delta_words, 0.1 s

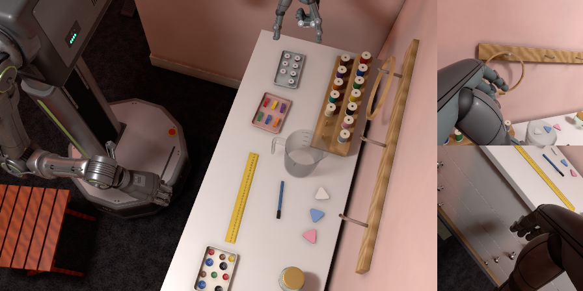R -301 1352 433, -17 99 -1, 99 17 0, 114, tips 18 -13 147, 25 124 148, 4 125 149, -15 125 145, -33 123 122. L 170 991 754, -6 66 -75, -90 28 32, 70, tips 18 4 148, 18 -116 149, 7 -52 90, -12 -48 80, -25 -46 75. Camera 2208, -4 92 40, 100 5 0

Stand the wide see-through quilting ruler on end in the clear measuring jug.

R right 0t500500500i500500500r500500500 L right 0 tipaway 0 open 10t500508500i500493499m500500499r500500499l500500498
